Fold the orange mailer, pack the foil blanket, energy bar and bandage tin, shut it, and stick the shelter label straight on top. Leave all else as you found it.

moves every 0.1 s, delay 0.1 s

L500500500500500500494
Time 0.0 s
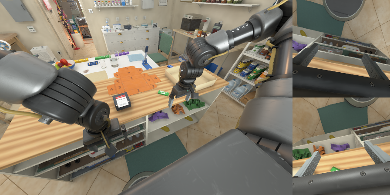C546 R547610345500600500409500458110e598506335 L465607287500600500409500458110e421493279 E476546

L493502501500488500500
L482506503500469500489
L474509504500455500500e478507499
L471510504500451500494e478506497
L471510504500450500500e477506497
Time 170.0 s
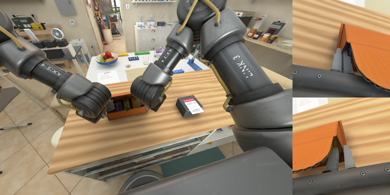C546 R499603351480569569597503524023e534504329 L442609341481570569597500526002e421512304 E486546

R516492492482499515500e598494516
R518495494477498520504e629516520
R519494494475497522500e635530508
R518491492473497524500e631542494
R515489491471497527505e619552482
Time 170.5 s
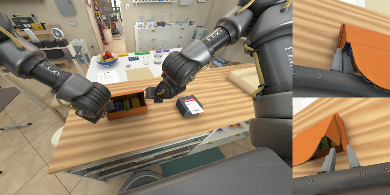C546 R506600347458580544591537520027e589510333 L442609340481570569596500527002e420512303 E486546

R511489493467497530500
R506488497465496532504
R499488502464496533500
R492488506463497534505
R488489509463497533500e509550502
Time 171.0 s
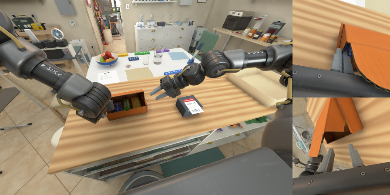C546 R509594345420559498559580488041e622538325 L442609341481570569596500527002e420512303 E486546

R488489511463497533505e499551507
R488488511464497533500e490556510
R491491510469497529500
R496496507482498517500
R499500503
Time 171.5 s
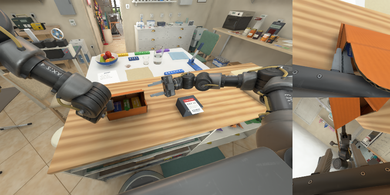C546 R503588350404503473519579442046e619562328 L442609341481570569596500526002e421512303 E486546

hold
hold
hold
R500500500
R495500499500501500497
R483500497500501500497
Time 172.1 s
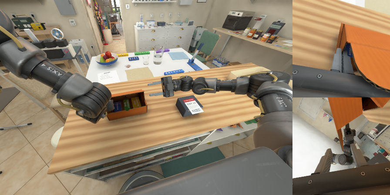C546 R503588350404500473517578440046e619563328 L442609341481570569596500526002e421512303 E486546

R474500496
R473501495500500500490
R480501496500500500469
R489500497
R495499499
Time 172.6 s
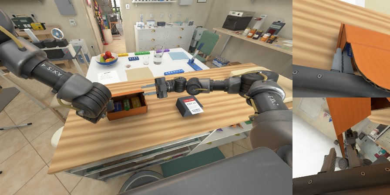C546 R493589348404500474516578439013e613564333 L442609341481570569596500526002e421512303 E486546

hold
hold
R500500500500500500488
hold
hold
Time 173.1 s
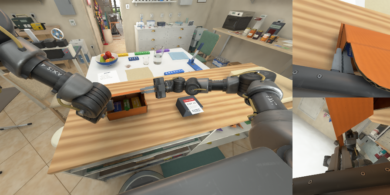C546 R492589348404500474516578439002e612564333 L442609341481570569596500526002e421512303 E486546

hold
L500500499500500500512
hold
hold
R499500499 L500500500
L500498499501499499500
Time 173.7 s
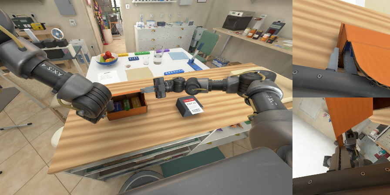C546 R492588348403500474516578439002e612564333 L442609340481570569596500527014e421512303 E486546

L501493495501498498500
L501488491501498498504
L498483487e509476488
L490479483497495496508e497466478
L476475478489483488500e462461465
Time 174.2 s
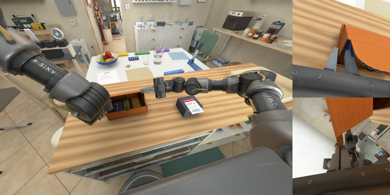C546 R492588348403500474516578440002e612564333 L441603335481570568595497530026e423503299 E486546

L469473478482472480512e434466455
L474473483479468476500
R499501500504500501500 L487472493478467476517
R501504498513500503500 L503472505478467476500
R502506498521500506500 L514472515478466476519
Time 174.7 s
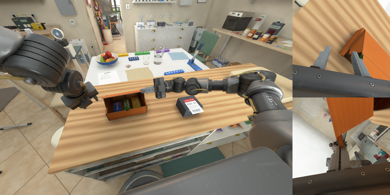C546 R492589348403500474515583445002e613564333 L433589330486594531562484577055e398492281 E486546

R502507498524500507500e497497502 L520474520478467476500
R501507498526500507500e498496502 L525478522478467476516
R500507498526500507500 L533487524478467476500
R500507499527500507500 L541498525480469478507
R501508500526500507500 L547509526482472480500
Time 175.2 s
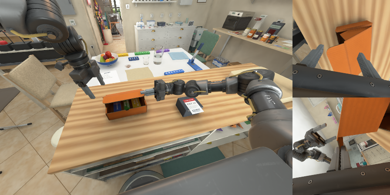C546 R492592346404500473504599485002e611564334 L447580341520598495506504600091e400501290 E486546

R501507501527500507500 L550517525484475482506
R500507501526500507500 L550520525485477483500
R500506501523500506500 L543522520487480486500
R499504500514500503500 L526525508493488492500
R500501500 L510526497498496497495
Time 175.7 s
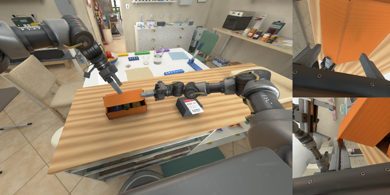C546 R492596347404500473494597522002e610564334 L468590351547587485475530592097e405521303 E486546

L502522493e489513500
R499501500505500501500 L500516494503500500489
R499504501515500504500e495498503 L500512497507500502500
R499507503524500507500 L500508500511500503495
R499508504529500508500 L499506501513500503500
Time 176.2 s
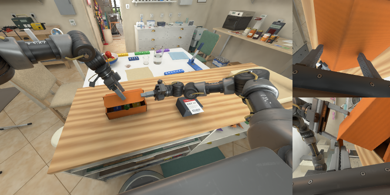C546 R492597347404500473489591539002e609564335 L469598349546589492474522594081e400525302 E486546

R499507504526501507500 L499504501511500502500
R499503502515501504500 L500502501506500501500
hold
R500500500 L500500500
R500500500501500500500
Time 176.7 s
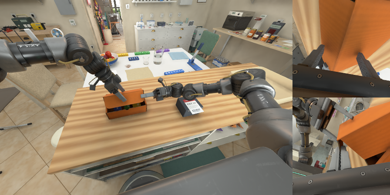C546 R492599348404500474484579559002e607565335 L469599350544590501474512596081e397526301 E486546

hold
R500500500501500500514
hold
hold
hold
